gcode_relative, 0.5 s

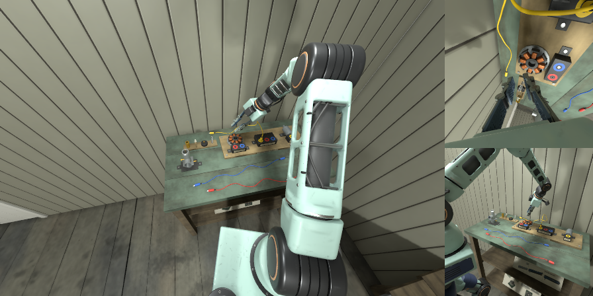R 621 153 123, 8 53 -84, -68 -59 -44, 25. Base. Camera -4 146 683, 63 9 -77, 14 -99 0

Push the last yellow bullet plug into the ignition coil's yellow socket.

G91 G1 X29.6 Y57.1 Z-25.9 A5.3 B22.9 C-21.6 S24.9
